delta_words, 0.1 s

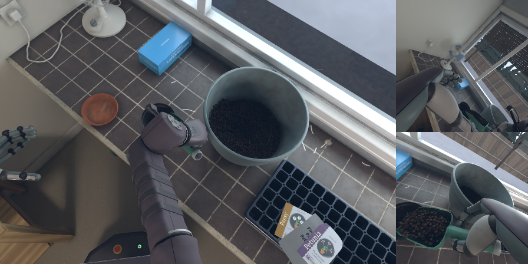R -9 789 299, -18 98 1, 84 15 52, 22, tips 16 20 140, 25 58 142, 8 57 140, -9 36 58, -23 36 52. L -378 636 200, 91 18 36, 38 -9 -92, 114, tips 15 24 137, 21 -109 141, 4 -109 141, -13 -110 136, -28 -111 118. Camera 1017, 4 92 38, 100 -4 0

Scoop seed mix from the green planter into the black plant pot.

R left 12 up 10 away 15 tipnear 7 tipright 5 close 15t504540485i496479490m498482491r500499501l500500500 L tipaway 0
